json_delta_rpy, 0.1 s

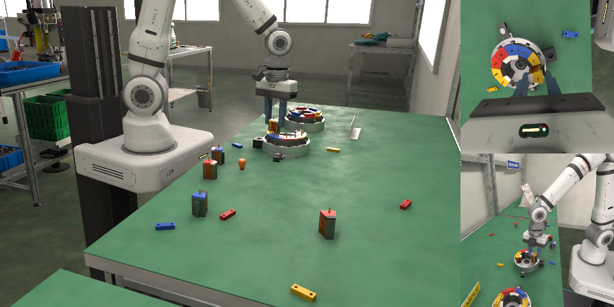R 366 205 80, 0 0 -100, -100 9 0, 33. Base. Camera 848 -796 389, -50 79 -35, 84 54 1

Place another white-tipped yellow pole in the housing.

{"arm": {"position": {"x": 0.1, "y": -0.1, "z": -0.6}, "grip": 0.00}}
